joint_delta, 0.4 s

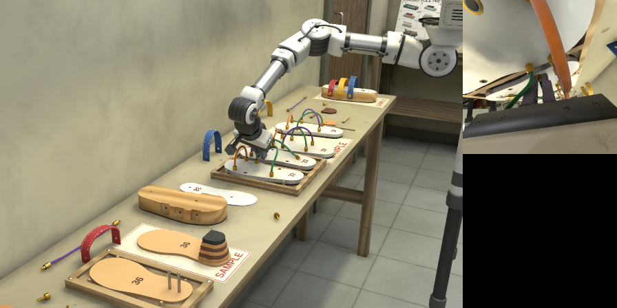R joints -10 100 -122 77 -78 100 2, 679 265 48, 1 -62 -78, 98 -15 13, 10. Torso joints 677. Base. Camera 74 1677 659, 42 -83 -37, -89 -45 0

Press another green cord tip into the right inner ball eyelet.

R506505503511499493502515 B500500500
